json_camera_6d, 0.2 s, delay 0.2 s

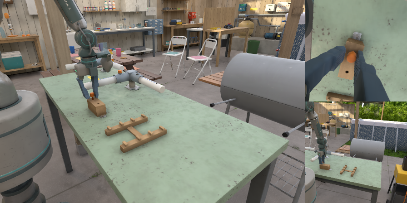R -266 -31 904, 3 91 41, 80 -27 53, 25. Base. Camera 405, -3 -91 -41
{"arm": {"position": [-0.266, -0.031, 0.904], "rotation": [-0.594, -0.312, 0.741, 0.804, -0.265, 0.533], "gripper": 0.025}, "base": [0.000, 0.000, 0.000]}

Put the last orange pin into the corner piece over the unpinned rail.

{"arm": {"position": [-0.267, -0.030, 0.903], "rotation": [-0.594, -0.312, 0.741, 0.804, -0.265, 0.533], "gripper": 0.000}, "base": [0.000, 0.000, 0.000]}
